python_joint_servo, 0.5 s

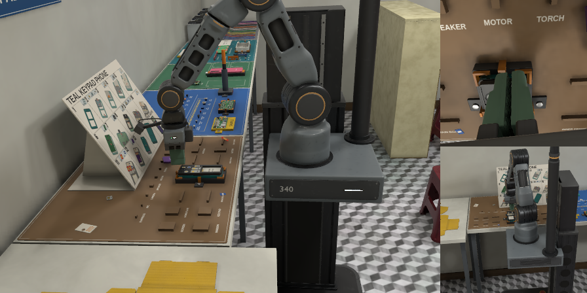R joints 78 17 126 0 37 2, 131 -349 52, 0 0 -100, -98 -17 0, 3. Torso joints 486. Base. Camera 1191 -41 580, -90 -16 -41, -15 99 -6
arm.servo_j([1.369, 0.289, 2.207, -0.004, 0.641, 0.031])
arm.gripper.move(0.003)
torso.move(0.486)
base.move(0.000, 0.000, 0.000)

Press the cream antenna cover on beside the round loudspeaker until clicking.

arm.servo_j([1.341, 0.265, 2.245, -0.008, 0.634, -0.910])
arm.gripper.move(0.000)
